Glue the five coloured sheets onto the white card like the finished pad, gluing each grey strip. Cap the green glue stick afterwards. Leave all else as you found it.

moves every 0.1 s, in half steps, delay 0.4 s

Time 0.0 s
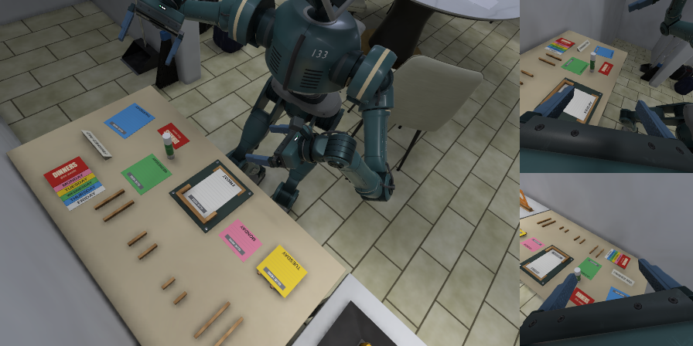C557 R445627411469551420409461510110e439649507 L523650363427552543551501586110e613676352

hold
R500494500 L500494500
R500480500e500480500 L500480500e498480499
R500464500e500464500 L500464500e500464500
R500454500e500452500 L500454500e500454500
R500456500e500454500 L500456500e500456500
R500464500e501466498 L500464500e503462502
R500482500e501484498 L500482500e502478504
Re501496498
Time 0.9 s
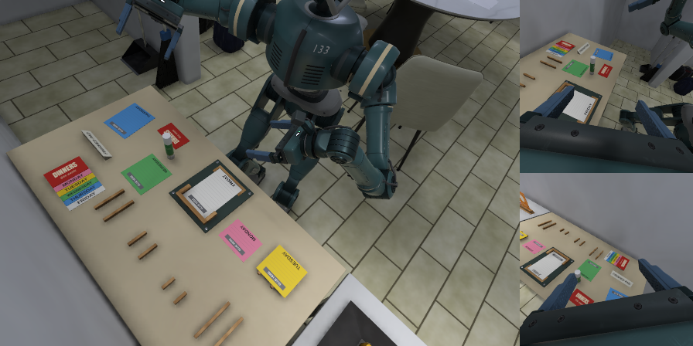C557 R445622411469551420409461510110e439644507 L523644363427552543551501586110e613671351

L500500500
R500498500
hold
hold
B500501499
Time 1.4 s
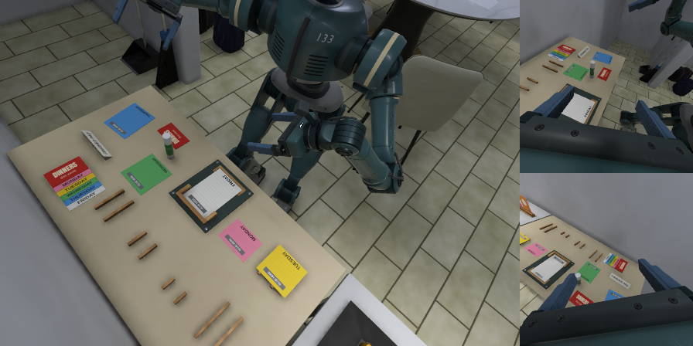C557 R445616411469551420409461510110e439637507 L523639363427552543551501586110e613664352

B500504497
B500508495
B501513492
B501517489
B501520486
B501523484
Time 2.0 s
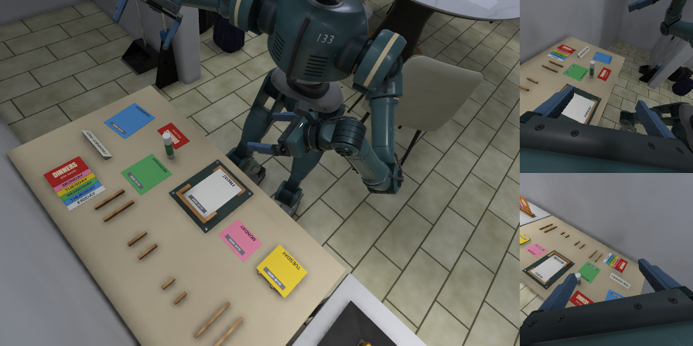C557 R445616411469551420409461511110e440637507 L523638363427552544552501586110e613664351

B501526483
B501529481
B502532479
B502534477
B502536476
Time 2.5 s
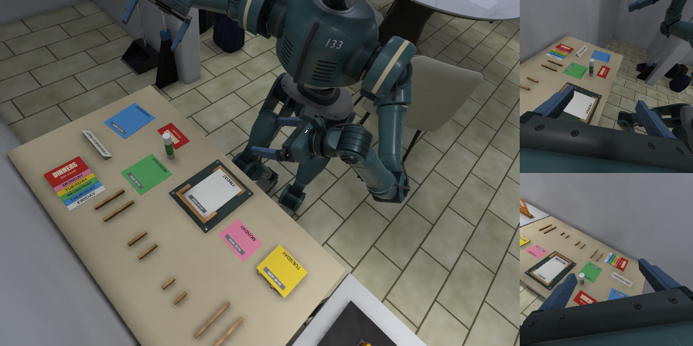C557 R451615411465551421409461515110e450637507 L526638360429552547555501583110e616664344

B502537475
B502538475
B502538474
B503539474
B503538474
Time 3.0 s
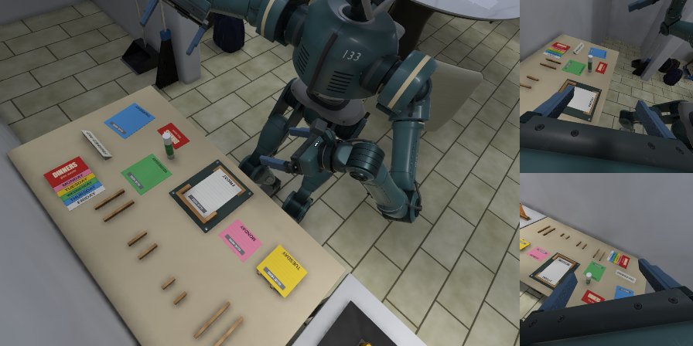C557 R461615409459551424411461522110e468637505 L532638353433552552562501578110e621664329

B502538475
B502537476
B502535477
B502533478
B501531479
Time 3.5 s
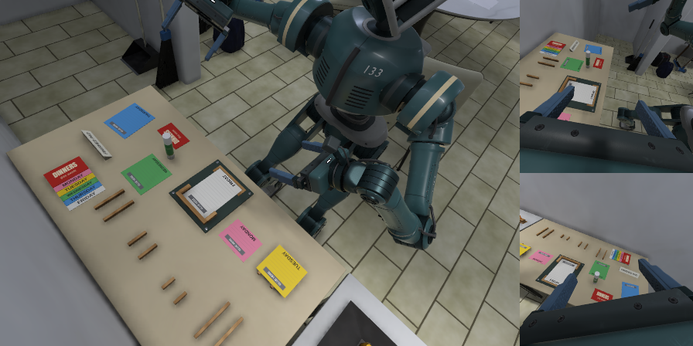C557 R473615407452551428413461530110e490637502 L539638343438552559569501572110e624664312

B501528481
B501525483
B501522485
B501519487
B501515490
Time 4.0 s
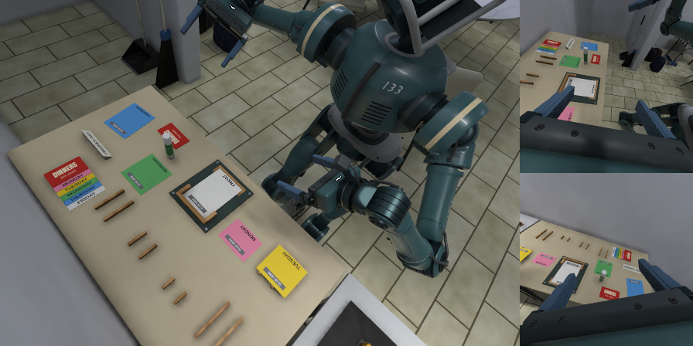C557 R484615404446551433416461538110e509637497 L544638335444552564575501566110e626664296

B501511493
B500507495
hold
hold
hold
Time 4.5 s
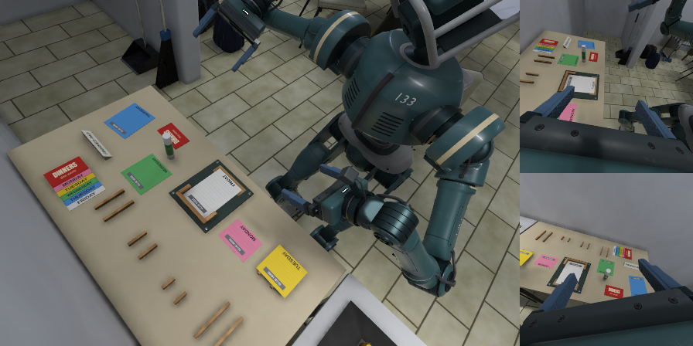C557 R491615401442551436418461542110e520637493 L547638329447552567579501562110e627664286

hold
hold
E505502
E523511
E544521
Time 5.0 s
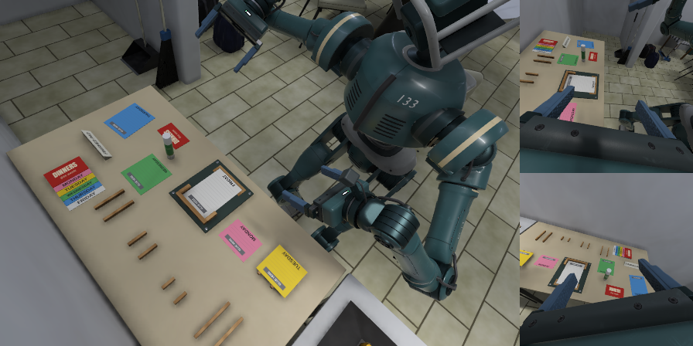C557 R491615401442551436419461543110e522637493 L547638329448552567579501561110e627664285

E555526
E544521
hold
hold
hold
hold
